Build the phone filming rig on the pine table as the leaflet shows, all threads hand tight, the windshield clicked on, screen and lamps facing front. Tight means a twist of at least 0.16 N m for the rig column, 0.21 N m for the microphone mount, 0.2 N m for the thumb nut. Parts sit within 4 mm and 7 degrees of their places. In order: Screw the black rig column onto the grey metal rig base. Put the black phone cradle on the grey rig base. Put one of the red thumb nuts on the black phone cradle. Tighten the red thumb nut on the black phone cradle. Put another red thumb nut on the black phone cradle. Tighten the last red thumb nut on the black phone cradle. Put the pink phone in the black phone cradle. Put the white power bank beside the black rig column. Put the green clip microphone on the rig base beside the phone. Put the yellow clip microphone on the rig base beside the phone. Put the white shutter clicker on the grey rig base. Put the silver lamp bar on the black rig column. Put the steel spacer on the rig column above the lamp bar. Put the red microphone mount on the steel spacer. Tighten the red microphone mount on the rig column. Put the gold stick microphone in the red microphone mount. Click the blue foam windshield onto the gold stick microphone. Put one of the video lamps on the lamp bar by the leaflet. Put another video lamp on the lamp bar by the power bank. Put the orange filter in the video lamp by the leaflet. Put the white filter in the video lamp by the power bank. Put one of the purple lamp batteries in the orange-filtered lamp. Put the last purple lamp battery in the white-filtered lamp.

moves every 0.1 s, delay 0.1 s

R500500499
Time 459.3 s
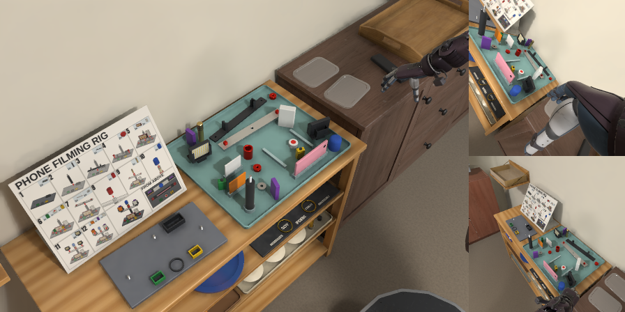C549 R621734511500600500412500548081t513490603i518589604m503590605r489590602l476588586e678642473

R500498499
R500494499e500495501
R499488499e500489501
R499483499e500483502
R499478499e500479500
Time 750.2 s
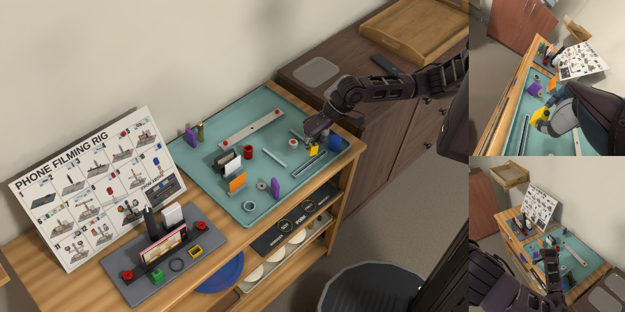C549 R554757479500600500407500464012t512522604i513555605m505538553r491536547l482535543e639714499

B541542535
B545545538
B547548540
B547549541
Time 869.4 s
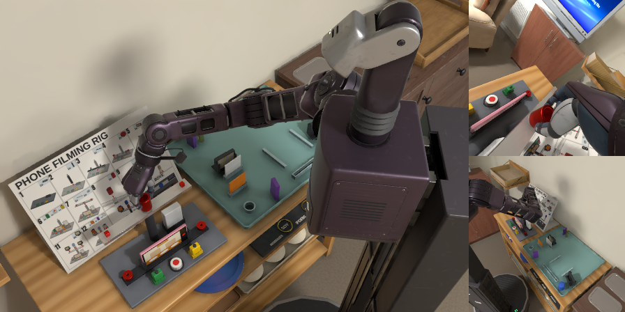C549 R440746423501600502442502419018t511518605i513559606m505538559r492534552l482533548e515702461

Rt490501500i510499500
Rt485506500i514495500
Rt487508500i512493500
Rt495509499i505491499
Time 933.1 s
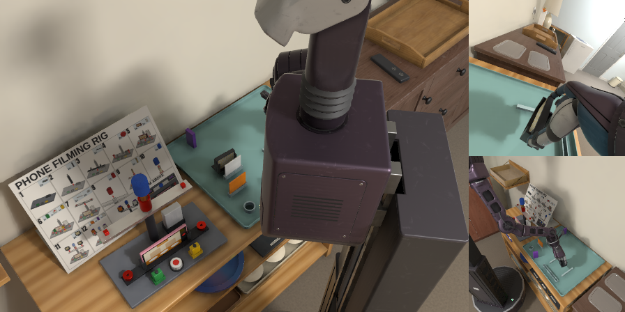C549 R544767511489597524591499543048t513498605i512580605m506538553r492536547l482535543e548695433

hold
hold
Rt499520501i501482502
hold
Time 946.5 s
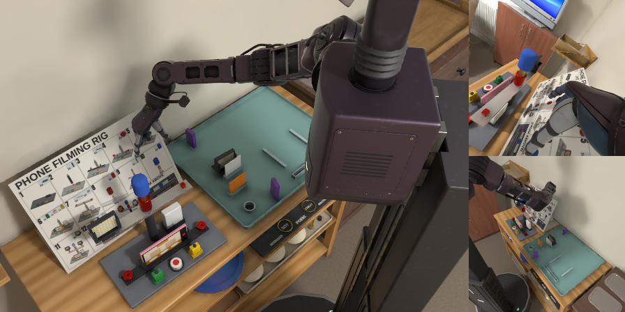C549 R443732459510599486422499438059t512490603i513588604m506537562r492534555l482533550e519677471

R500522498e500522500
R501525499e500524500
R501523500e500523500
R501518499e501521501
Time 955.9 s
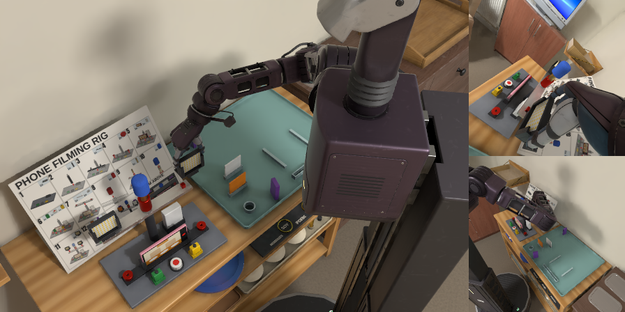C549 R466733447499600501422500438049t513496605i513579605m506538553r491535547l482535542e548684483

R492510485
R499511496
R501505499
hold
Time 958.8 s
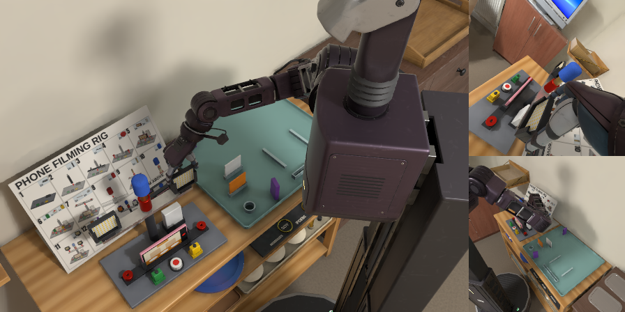C549 R463741441498600500422499438055t513493604i513582605m506538553r491536547l482535542e543692477

Rm500498506r500498505l500499503
Rt500499500i500501500m500499506r500499503l501499505
Ri500501500m500500504r500500502l500499503
Rm500501503r500500502l501499503
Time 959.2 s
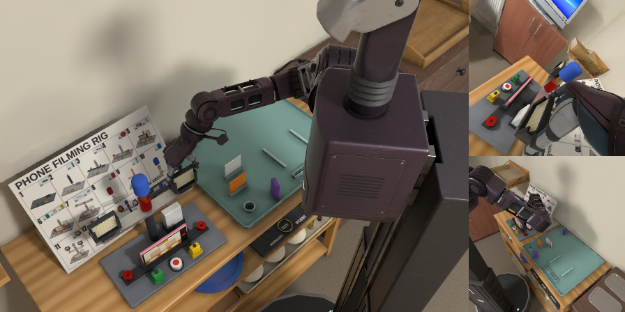C549 R463741441498600500422499438059t513490603i513587604m506536559r491534551l482534546e543692477

hold
Rt500501500r500500502
R500497499r500500502l500500501
R500492499
R500484499r500500502
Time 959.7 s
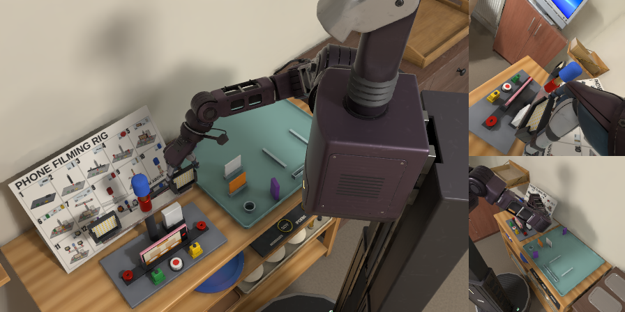C549 R463741441498600500422499438059t513490603i513588604m506537562r492534554l482533549e543692477

R500476499r500500501
R501477499
R500487499
R500496499
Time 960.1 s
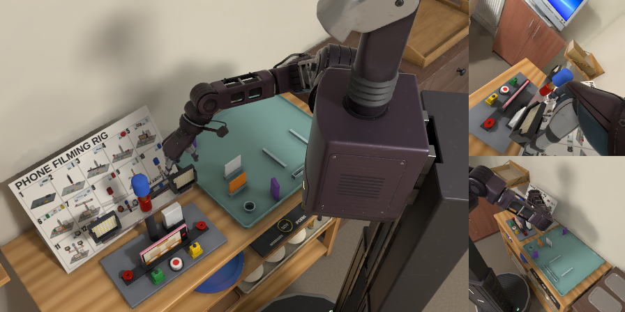C549 R463733441498600500422499438059t513490603i513588604m506537562r492534555l482533550e543689479

hold
hold
hold
R503488507t500504501i500499500
R506481516t500503501i500497501
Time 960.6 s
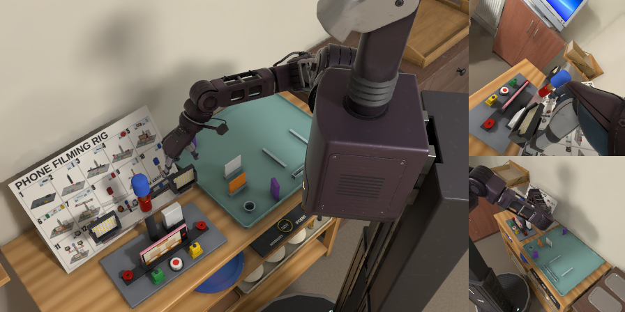C549 R463732441498600500422499438059t513491603i513588604m506537562r492534555l482533550e543688480

R510491529500499500500
R513511537500498499500
R516526540e518490506
R518533538500499499500
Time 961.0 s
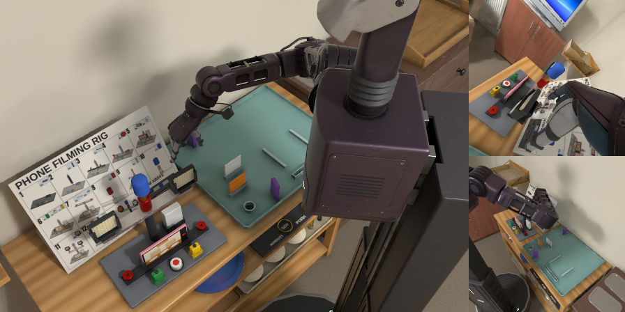C549 R467731454499600500423499436055t513493604i513584605m506537562r492534555l482533550e547681485

R524536531500499500500
R529536525500498500500
R534536516
R538536509501499499500
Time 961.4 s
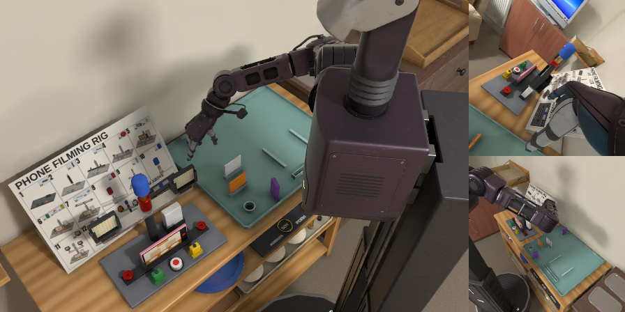C549 R477745466499600499424499435055t513493604i513585605m506537562r492534555l482533550e555680486

R541535502501499499500
R541533498500498499500
R538533496
R532533497
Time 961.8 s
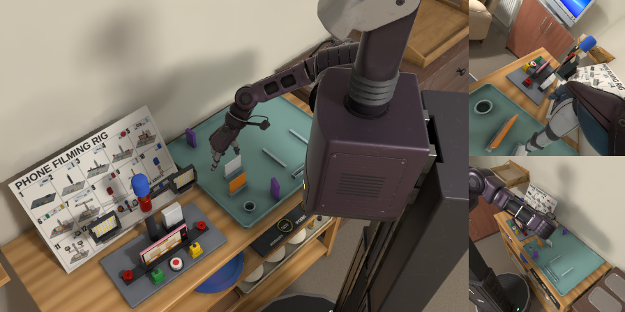C549 R493759467500600500425500433055t513493604i513585605m506537562r492534555l482533550e564681483

R519529498501499500500
R508523498
R501513498
hold
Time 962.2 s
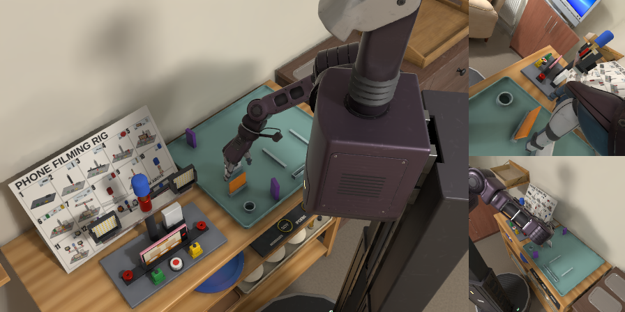C549 R500770467500600500426500433055t513493604i513585605m506537562r492534555l482533550e568686479

hold
hold
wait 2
R499500500
hold
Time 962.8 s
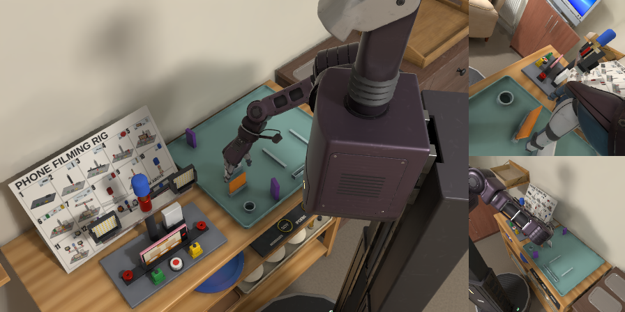C549 R500770467500600500426500433055t513493604i513585605m506537562r492534555l482533550e568687478

hold
hold
R499504499
R499508499499500499500
R499515499
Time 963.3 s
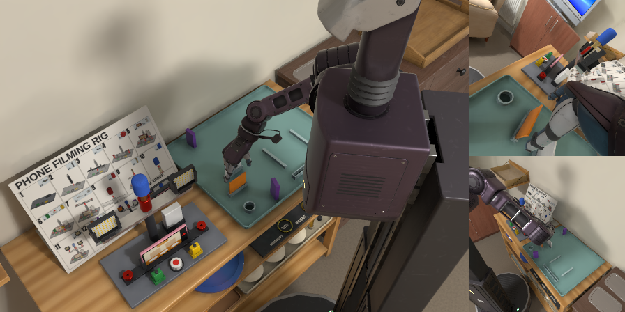C549 R500771467500600500426500433055t513493604i513585605m506537562r492534555l482533550e568687478

R499518499
R500515498
R500508499
hold
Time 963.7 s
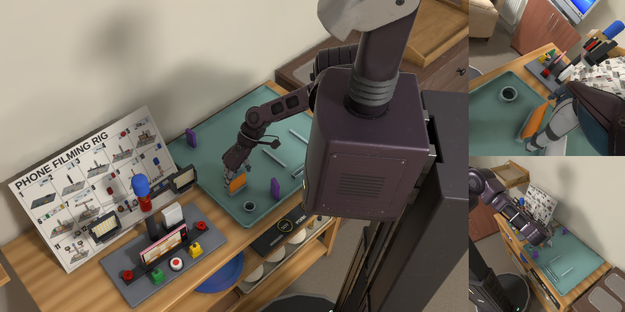C549 R500777467501600499426500433055t513493604i513585605m506537562r492534555l482533550e565692474

R499501500
R499500499
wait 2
Rt500506500i500496500
Ri500496500
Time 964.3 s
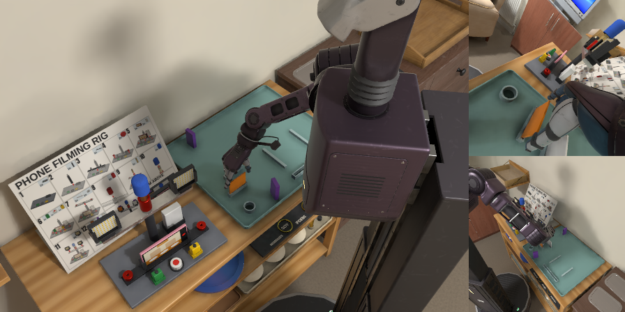C549 R500778467501600499426500433055t513493604i513585605m506537562r492534555l482533550e565693474

Ri500497500
Rt500505500i500501499
Rt500506500i500507498
Rt500506501i500502500
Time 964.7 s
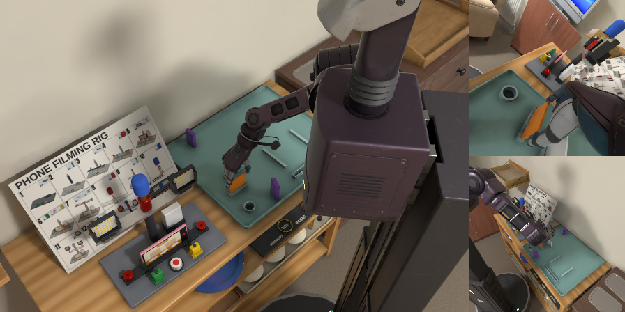C549 R500778467501600499426500433046t513499604i513578607m506537562r492534555l482533550e565693474

Rt500511501i500493501m500500498r500500498l500500498
Rt500516500i500483502m500500497l501500498
R500499499t500516500i500483502r500500497
R499496499t501516499i501484501m500500497l501501498
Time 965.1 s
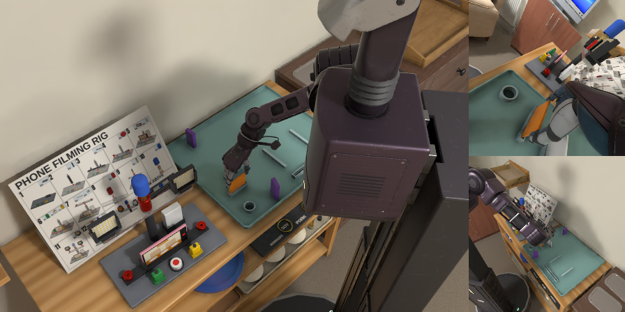C549 R500778467501600499426500433042t513503605i513578607m506537560r492534554l482533548e565693474

R499493500r500500498
R500490500m500500497r500500498l500500498
R500485499t501518500r500500498l500500498
R500479499
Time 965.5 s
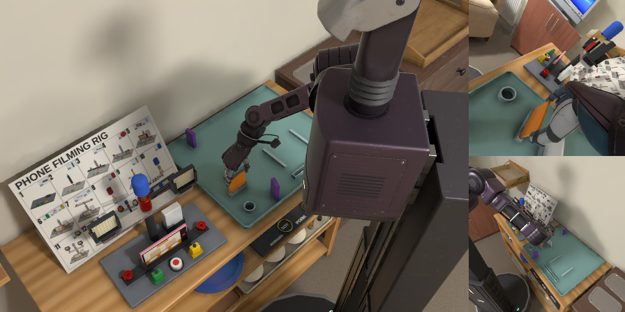C549 R500776467500600499426500433041t513503605i513577607m506537557r492534551l482533546e566691475

R500480499i500486501m500500498r500500498l500500498
R500488499
hold
Rt501516499i500484501m500501498r500501499l500501499
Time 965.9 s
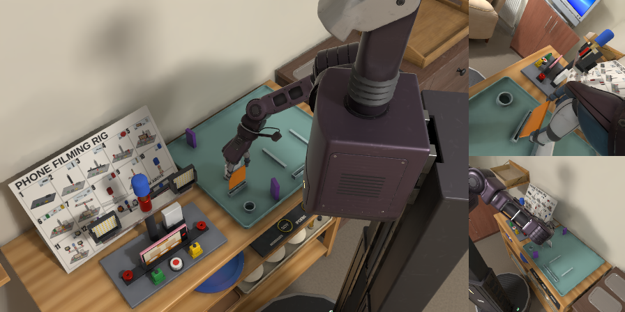C549 R500769467501600500426500433041t513504605i513578607m506537555r492534549l482533544e568686479

hold
R497499498
R484492498
R468484498500501500500i501484501r500501499l500501499
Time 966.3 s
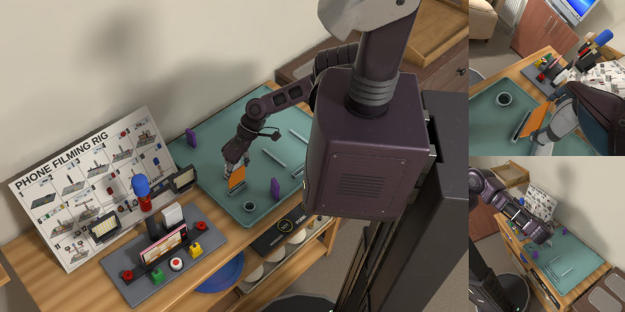C549 R499769467501600499426500433041t513504605i512578607m506538553r492534548l482534543e568686479

R454477498
R450475496501501500500
R447473496
R448473496
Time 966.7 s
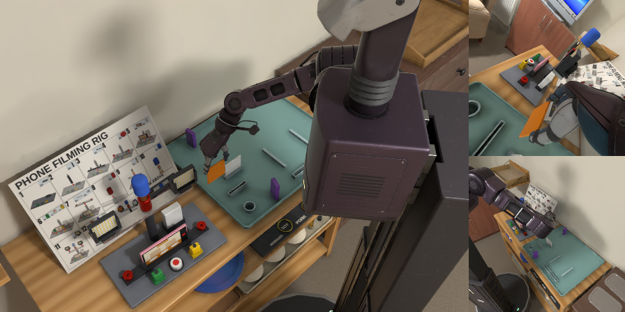C549 R482760466501600500425500434041t513503605i512577607m506538553r492535547l482535542e558687480

R448473495500501501500
R449473493
R449472489
R451471486
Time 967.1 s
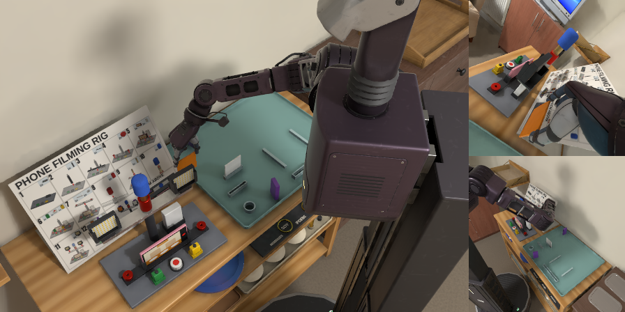C549 R461749464500600500425500434041t513503605i512577607m506538553r492535547l482535542e543689479

R453469481
R457469476501501500500
R461469471
R464469466500501501500
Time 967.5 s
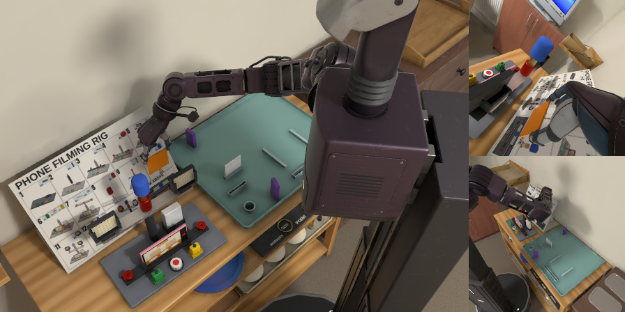C549 R443738456500600501424501435041t513503605i512577607m506538553r492535547l482535542e527689475

R468469461500501501500
R473470457
R478471454
R482472451
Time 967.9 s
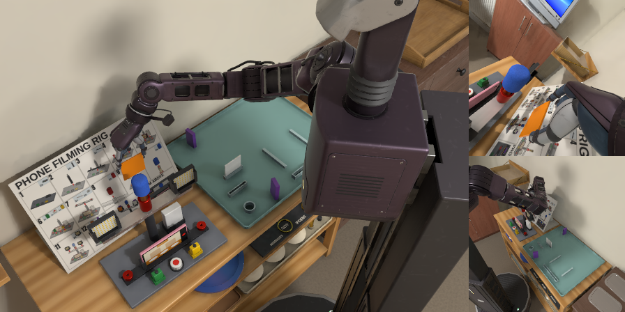C549 R431726441500600501423500436041t513503605i512577607m506538553r492535547l482535542e513688469

R484474449500501501500e474494484
R486475448e473490484
R486478446e472487483
R487483447e472487480
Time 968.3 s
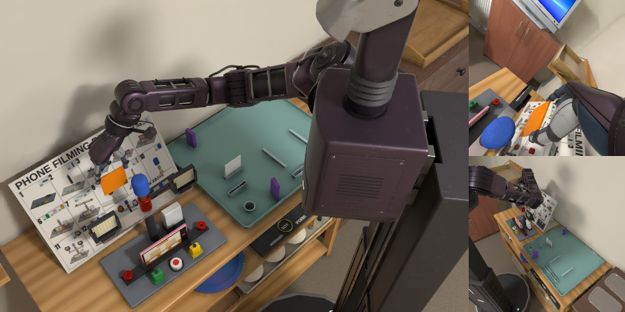C549 R424716421499600501423500436041t513503605i512577607m506538553r492535547l482535542e503685462

R488496451500501500500
R490508459
R494517474
R498519489
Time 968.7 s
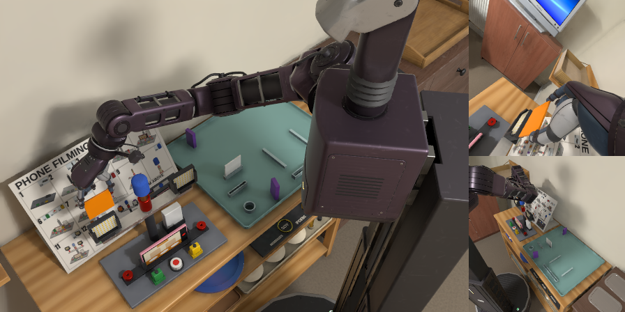C549 R419716403500600501422501437041t513503605i512577607m506538553r492535547l482535542e494683452

R501514498
hold
hold
hold
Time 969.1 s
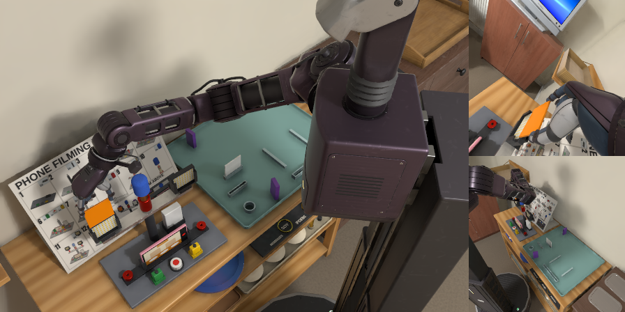C549 R419720402500600501422500437041t513503605i512577607m506538553r492535547l482535542e494685450

R501499498501500500500
hold
R501500499t499516499r499501499
R502501499500500499500
R502502499500501498500
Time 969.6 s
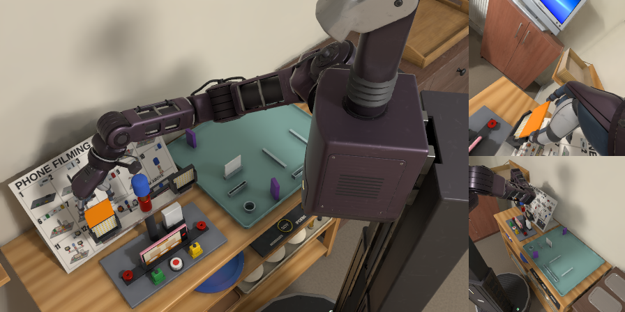C549 R419720402499600502422501437042t513503605i512577607m506538553r492535547l482535542e494685450

R502503498
R501505498t501517500i501485501
R501506499
R500505500
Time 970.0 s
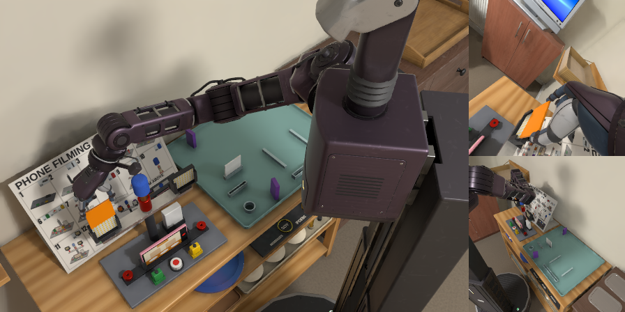C549 R419722402501600502422502438042t511503605i513577607m506538553r491536547l481535542e494685449

R499504501
R499504501t503516500
R500504500
R501504499
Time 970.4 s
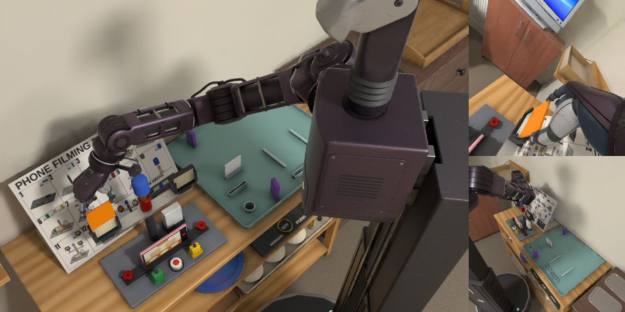C549 R419724403501600502422502438042t512503605i513577607m506538553r491536547l481535542e494686449

R501504498
R501505498
R501505499
R501503499
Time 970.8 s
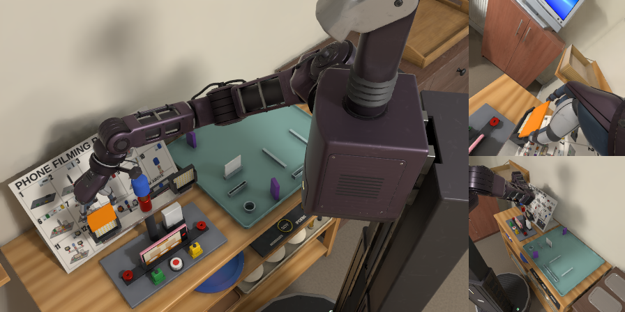C549 R419726403501600502422502438042t513503605i513577607m506538553r491536547l481535542e494686448

R501501499
Rt500517499
hold
hold
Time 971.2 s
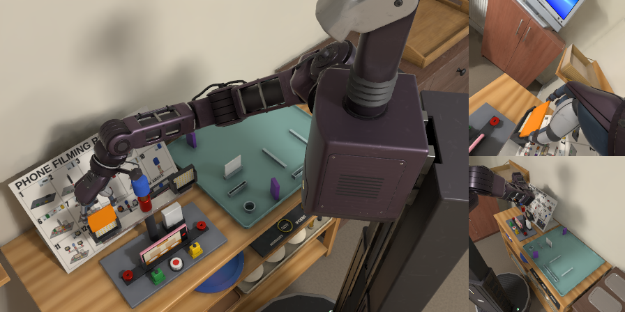C549 R419727403501600502422502438041t513503605i513577607m506538553r491536547l481535542e494687448

hold
hold
R502499498
hold
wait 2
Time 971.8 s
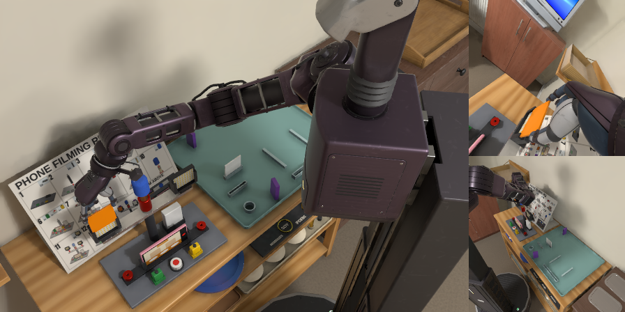C549 R419727403501600502422502438041t513503605i513577607m506538553r491536547l481535542e494687448

R501500499
hold
R501501499
R501503499
R501505499
R501505499
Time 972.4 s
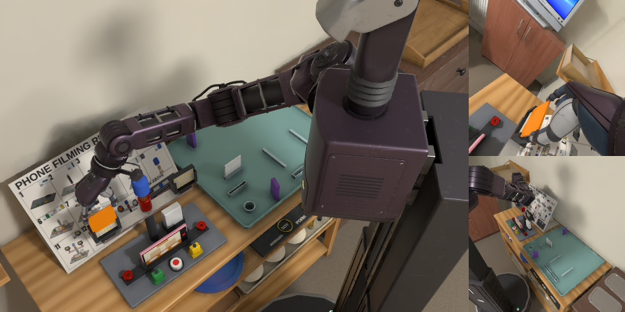C549 R419728403501600502422502438041t513503605i513577607m506538553r491536547l481535542e495687448

R501505498
R501505498
R501506499
R501505499
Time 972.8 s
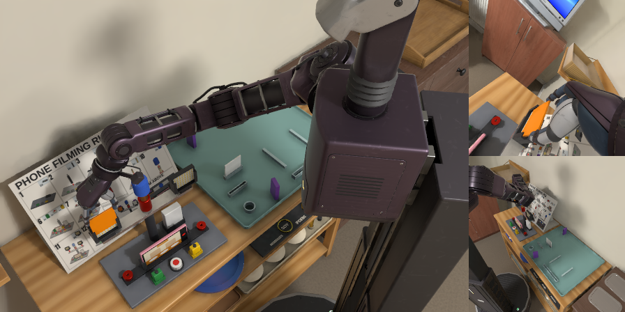C549 R419730403501600501422502438041t513503605i513577607m506538553r491536547l481535542e495688448

R501505499
R501505499
R501506499
R501506499
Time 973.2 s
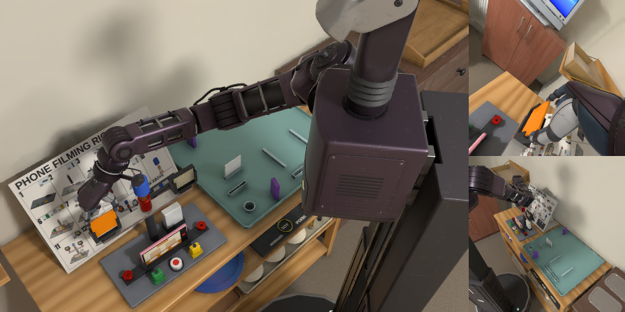C549 R419733403501600501422502438041t513503605i513577607m506538553r491536547l481535542e495688447

R501506499
R501505499
R501505498
hold
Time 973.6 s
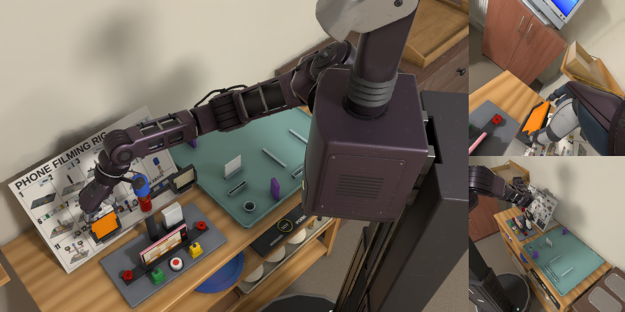C549 R419735403501600501422502438041t513503605i513577607m506538553r491536547l481535542e496689447

hold
hold
Rt501508500i500492501
Rt501500500i500499500
Rt500498500i500502500
Rt500496500i500503499
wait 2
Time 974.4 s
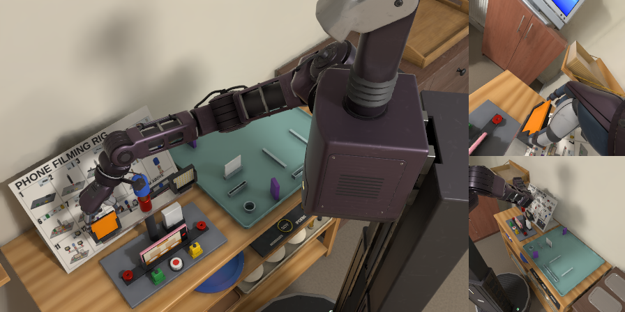C549 R419736403501600502422502438047t513500605i513580606m506538553r491536547l481535542e496689446

Ri500501500
Rt500496500i500501500m500499504r500500501l500499501
Rt500495500i500502500m500498506r500498505l501498504
Ri500502500m500499506r500499504l500499503
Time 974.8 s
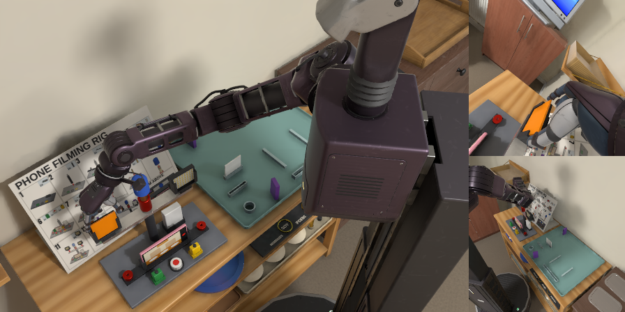C549 R419736403501600502422502438050t513496605i513582606m506537555r491536547l481535543e496689446

Ri500502500m500500505r501498504l501499505
Ri500501500m500500504r500499504
R501494499i500502500r500499504l501499503
R501485499r500500503
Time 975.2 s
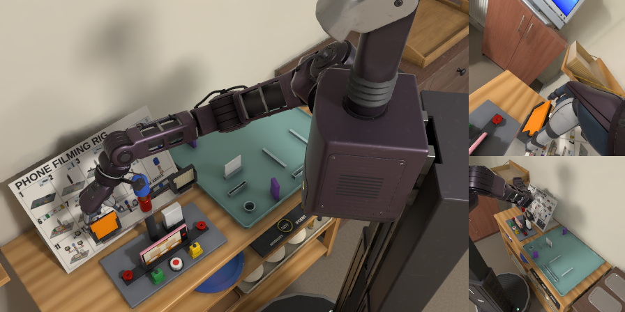C549 R419736403501600502422502438054t513493604i513584605m506536561r492533553l482533548e496689446

R496478504l500500501
R489477512l500500501
R481483520
R477494525
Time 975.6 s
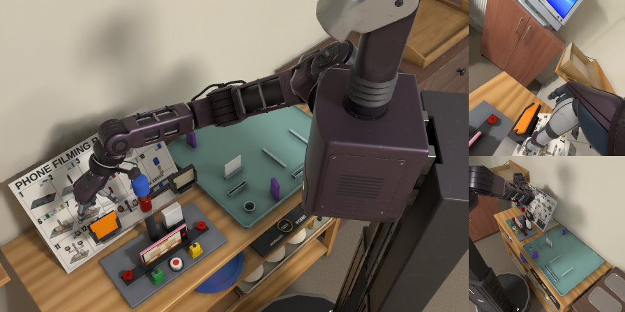C549 R416728406501600502422502438054t513494604i513585605m506536562r492534555l482533550e494686448

R478501524
R483503519
R489502511
R496501504
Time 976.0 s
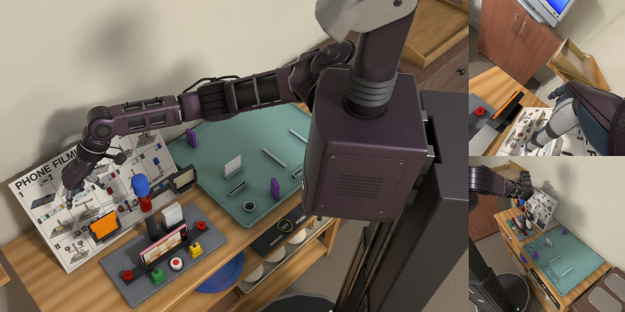C549 R408728415502600501422502438054t513494604i513585605m506536562r492534555l482533550e489681446

hold
R501499500
hold
B500500499
